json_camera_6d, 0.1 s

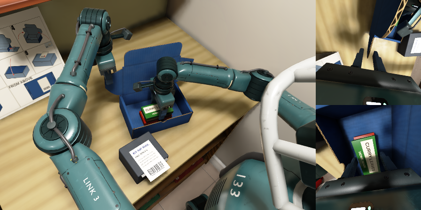R -1 14 867, -13 58 80, -38 -78 50, 66. L -162 -91 751, -3 56 83, 37 78 -51, 28. Base. Camera 758, 13 -58 -80
{"right": {"position": [-0.001, 0.014, 0.867], "rotation": [-0.913, 0.243, -0.327, -0.385, -0.777, 0.499], "gripper": 0.066}, "left": {"position": [-0.162, -0.091, 0.751], "rotation": [0.927, -0.294, 0.231, 0.373, 0.776, -0.508], "gripper": 0.028}, "base": [0.000, 0.000, 0.000]}

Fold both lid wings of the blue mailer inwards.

{"right": {"position": [0.001, 0.007, 0.857], "rotation": [-0.913, 0.242, -0.327, -0.384, -0.777, 0.498], "gripper": 0.069}, "left": {"position": [-0.162, -0.091, 0.751], "rotation": [0.927, -0.294, 0.231, 0.373, 0.776, -0.508], "gripper": 0.028}, "base": [0.000, 0.000, 0.000]}
